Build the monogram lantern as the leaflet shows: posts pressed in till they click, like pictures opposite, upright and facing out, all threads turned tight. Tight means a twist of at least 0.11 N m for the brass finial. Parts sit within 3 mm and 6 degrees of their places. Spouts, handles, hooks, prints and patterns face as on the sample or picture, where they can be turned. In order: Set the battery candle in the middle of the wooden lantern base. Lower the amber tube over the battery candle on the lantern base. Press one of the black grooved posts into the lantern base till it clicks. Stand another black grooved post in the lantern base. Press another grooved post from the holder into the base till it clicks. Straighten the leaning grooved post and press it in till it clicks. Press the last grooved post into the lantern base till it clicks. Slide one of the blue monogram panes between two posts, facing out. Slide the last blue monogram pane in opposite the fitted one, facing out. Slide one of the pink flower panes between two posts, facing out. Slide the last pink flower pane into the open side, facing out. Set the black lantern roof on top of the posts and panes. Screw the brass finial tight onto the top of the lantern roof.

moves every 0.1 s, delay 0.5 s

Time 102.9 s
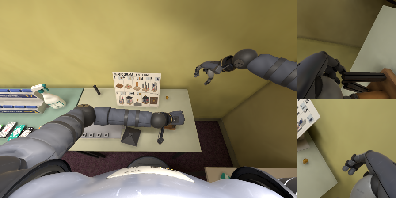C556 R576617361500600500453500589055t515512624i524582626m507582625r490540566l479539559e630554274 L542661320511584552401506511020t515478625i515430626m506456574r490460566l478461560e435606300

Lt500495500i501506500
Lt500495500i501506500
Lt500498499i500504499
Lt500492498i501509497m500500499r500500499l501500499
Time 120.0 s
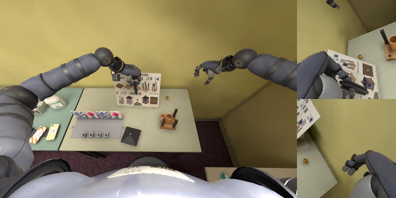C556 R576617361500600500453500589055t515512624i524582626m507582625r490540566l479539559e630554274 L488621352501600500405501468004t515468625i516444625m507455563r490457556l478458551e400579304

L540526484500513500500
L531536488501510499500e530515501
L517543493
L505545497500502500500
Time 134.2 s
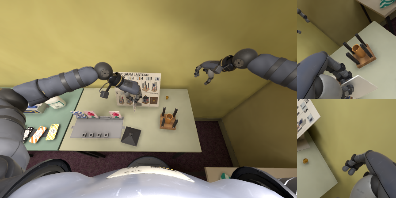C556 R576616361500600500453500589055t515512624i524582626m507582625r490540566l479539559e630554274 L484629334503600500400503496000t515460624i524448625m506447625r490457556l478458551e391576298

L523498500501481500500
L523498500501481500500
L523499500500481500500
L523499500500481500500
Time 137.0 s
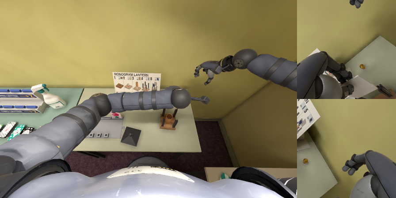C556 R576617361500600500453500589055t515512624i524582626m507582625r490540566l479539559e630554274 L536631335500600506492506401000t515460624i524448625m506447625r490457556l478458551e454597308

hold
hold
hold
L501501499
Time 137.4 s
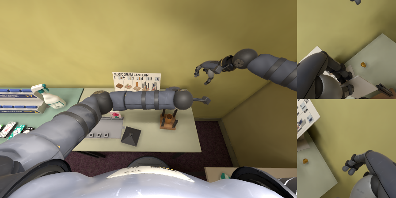C556 R576617361500600500453500589055t515512624i524582626m507582625r490540566l479539559e630554274 L536633335498600506494506400000t515460624i524449625m506447625r490457556l478458551e455594309

L501497499
L501494500
L500492500
L500494499
hold
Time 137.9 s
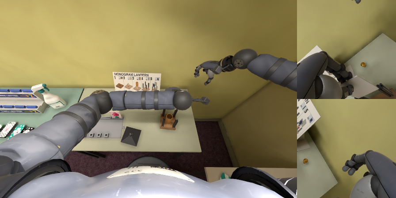C556 R576617361500600500453500589055t515512624i524582626m507582625r490540566l479539559e630554274 L536634335498600506494506400000t515460623i524449625m506447625r490457556l478458551e455594310

hold
hold
L500501501502499500500e502496502
L501502501503497501500e504493504
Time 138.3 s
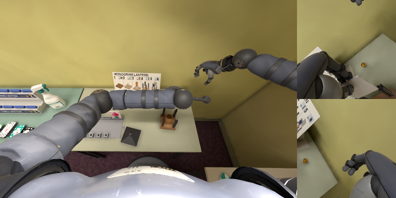C556 R576617361500600500453500589055t515512624i524582626m507582625r490540566l479539559e630554274 L536631335498600506494506400000t515460623i524449625m506447625r490457556l478458551e455593310

L501504500502498501500
L500506500e501496502
L499507500e499497502
L499506500
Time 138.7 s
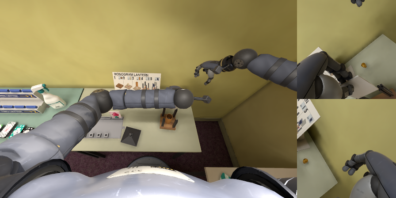C556 R576617361500600500453500589055t515512624i524582626m507582625r490540566l479539559e630554274 L536631335498600506494506400000t515460623i524449625m506447625r490457556l478458551e455594310

L499504500
L500501500
hold
Lt502488496i497508496
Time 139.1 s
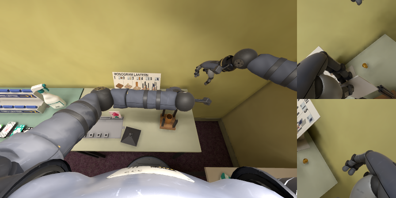C556 R576617361500600500453500589055t515512624i524582626m507582625r490540566l479539559e630554274 L536633335496600509496509400000t515460623i524449625m506447625r490457556l478458551e456591311

L500501500
L500504500
L500509500
L500517500
L499526500
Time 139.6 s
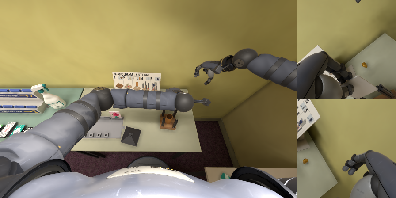C556 R576617361500600500453500589055t515512624i524582626m507582625r490540566l479539559e630554274 L536634335496600509496509400000t515460623i524449625m506447625r490457556l478458551e456591311

L499533499
L500536500501500499500
L500534500e500518487
L500529499e500517486
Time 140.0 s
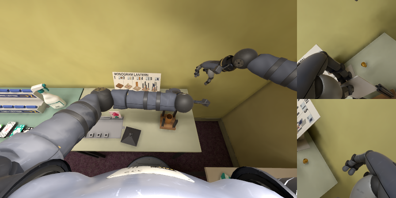C556 R576617361500600500453500589055t515512624i524582626m507582625r490540566l479539559e630554274 L536637335496600509496509400000t515460624i523449625m506447625r490457556l478458551e456593310

L500520499
L500512500
L500505500
hold
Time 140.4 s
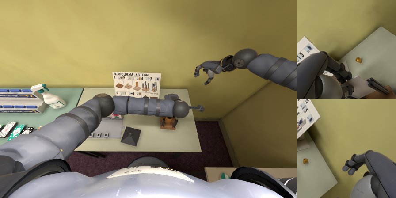C556 R576617361500600500453500589055t515512624i524582626m507582625r490540566l479539559e630554274 L536650335497600509497509400000t515460624i523449625m506447625r490457556l478458551e456598307

hold
Lt502490497i499506498m500504498
L500499500t501497499i500502499m500501499
L500498500t500501500i500499500m500499500
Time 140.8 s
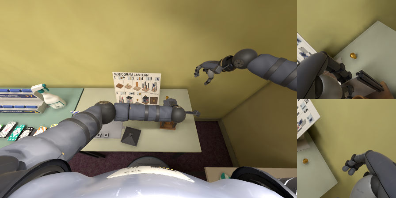C556 R576617361500600500453500589055t515512624i524582626m507582625r490540566l479539559e630554274 L536660335497600509497509400000t515460624i523449625m506447625r490457556l478458551e456603302

L500497500t500502500i500498500m500498500
L500493500t500503500i500497500m500497500
L500488500t500504500i500496500m500496500
L499484500t500512500i500486500m500488500r500502504l500500503
L497482501t501513500i500484500m500486500l500501503
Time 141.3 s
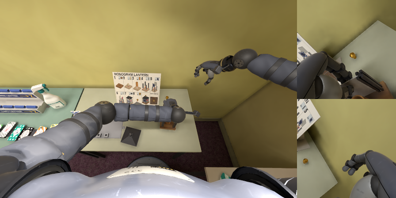C556 R576617361500600500453500589055t515512624i524582626m507582625r490540566l479539559e630554274 L536660335497600509497509400000t515461624i524448625m506446625r490457556l478458551e456603302

L485478505r500502507l501502506
L472477510499500501500r500500504l500501503e472489512
L458485514m500498501r500500502l500500503e462489510
L450495516499500502500r500500502l500500502e454492504
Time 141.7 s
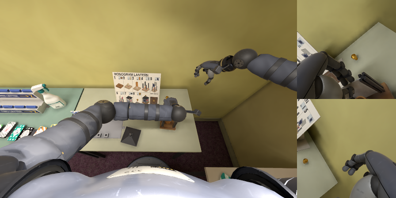C556 R576617361500600500453500589055t515512624i524582626m507582625r490540566l479539559e630554274 L536655335497600509497509400012t514467624i524441625m506440625r490458557l478458552e455602304

L447500516499500502500e452493500
L447502514499500502500t500501501r500500502e452492497
L447502512499500502500r500500502l501500501e453491494
L447502511499499502500e454489491
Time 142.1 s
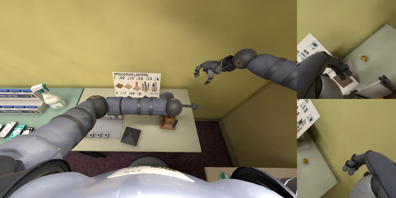C556 R576617361500600500453500589055t515512624i524582626m507582625r490540566l479539559e630554274 L524647339496600509497509400033t515477624i524429625m506429625r490459563l478460557e444598307

L446503509499499502500e455488488
L446502508499500502500l500501501e456487486
L446502506499500502500e457486483
L445502504499500502500e459485480
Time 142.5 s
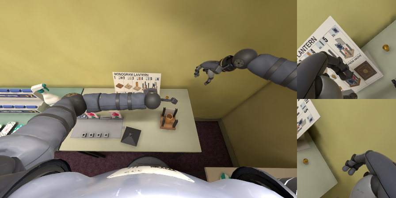C556 R576617361500600500453500589055t515512624i524582626m507582625r490540566l479539559e630554274 L504647345494600508496507400034t515478624i524429625m506429626r490459565l478460558e428596307

L445502502499500502500e460484478
L445502500499499502500e463483476
L446502499499499502500e466482475
L446503497499500502500e468482473
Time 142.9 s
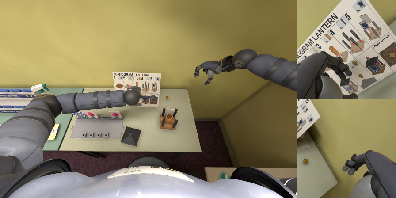C556 R576617361500600500453500589055t515512624i524582626m507582625r490540566l479539559e630554274 L477648349490599506497506400035t515478625i524429625m506429626r490459566l479461560e403589300

L445503496499500502500e470481471
L446502494499500502500
L446502492499499502500
L446502490499499502500
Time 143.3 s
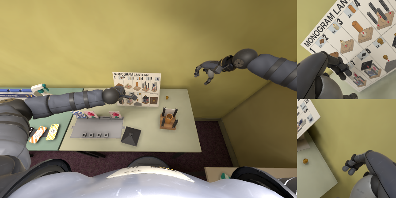C556 R576617361500600500453500589055t515512624i524582626m507582625r490540566l479539559e630554274 L455649350488599505497504400035t515478625i524429625m506429626r490459566l479461560e390584292

L446502489
L447502488499500502500
L447502486
L448503484499500502500
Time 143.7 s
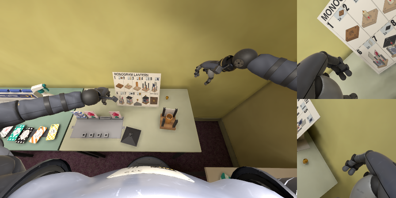C556 R576617361500600500453500589055t515512624i524582626m507582625r490540566l479539559e630554274 L428650347485599503497503400035t515478625i524429625m506429626r490459566l479461560e374573276

L451504484499499502500
L455506484
L469509489500500501500
L483510493
